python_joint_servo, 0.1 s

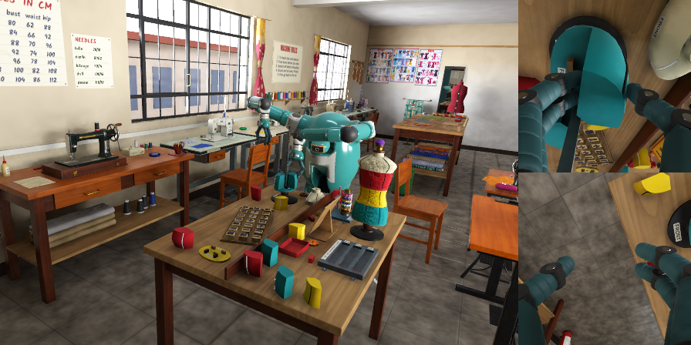R joints 88 108 -57 134 115 -92 -18, 292 -331 1074, 1 -1 -100, 37 93 0, 62, tips 0 -40 145, 12 39 146, -12 39 146. L joints 102 25 -82 104 79 -86 20, 388 -60 927, 22 4 -97, -13 99 1, 43, tips 0 30 145, 12 -28 147, -12 -32 147. Torso joints 473. Base. Camera 2203 740 1492, -84 -47 -27, -51 86 5
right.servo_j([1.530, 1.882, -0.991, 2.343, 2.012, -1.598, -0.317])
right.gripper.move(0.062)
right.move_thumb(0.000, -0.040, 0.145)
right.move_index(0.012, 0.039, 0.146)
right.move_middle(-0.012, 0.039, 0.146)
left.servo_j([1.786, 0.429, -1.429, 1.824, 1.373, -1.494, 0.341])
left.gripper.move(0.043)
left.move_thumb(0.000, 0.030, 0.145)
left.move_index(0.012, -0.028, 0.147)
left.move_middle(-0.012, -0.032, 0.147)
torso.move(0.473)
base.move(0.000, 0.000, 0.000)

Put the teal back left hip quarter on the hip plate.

right.move_middle(-0.012, 0.040, 0.146)
left.servo_j([1.786, 0.429, -1.429, 1.823, 1.373, -1.494, 0.341])
left.gripper.move(0.044)
left.move_thumb(0.000, 0.032, 0.145)
left.move_index(0.012, -0.029, 0.147)
left.move_middle(-0.012, -0.033, 0.147)
